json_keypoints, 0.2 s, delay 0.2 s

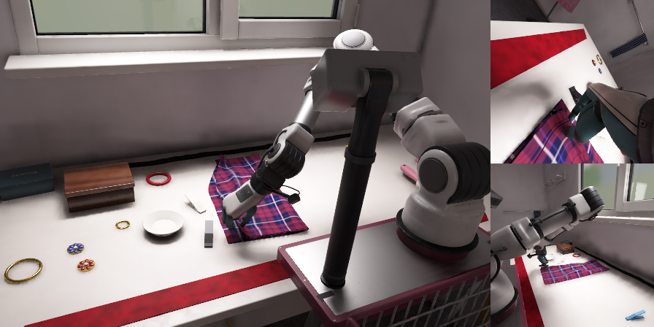R 558 272 27, 35 -9 -93, -3 99 -11, 6, tips 15 31 124, 16 59 125, 7 44 73, -10 40 65. Camera -200 615 652, 80 -38 -47, -40 -92 6
{"arm": {"points": [515.8, 282.9, 138.4, 558.6, 259.6, 28.0, 557.7, 285.1, 25.2], "thumb": [14.8, 30.8, 123.9], "index": [15.8, 59.2, 125.4], "middle": [6.6, 43.7, 72.9], "ring": [-9.7, 40.4, 64.8]}}

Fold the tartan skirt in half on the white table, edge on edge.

{"arm": {"points": [553.5, 280.6, 161.1, 598.2, 251.9, 51.8, 598.2, 290.4, 48.5], "thumb": [14.9, 23.0, 124.0], "index": [15.0, 69.1, 125.3], "middle": [6.6, 43.7, 73.7], "ring": [-9.7, 40.4, 65.6]}}
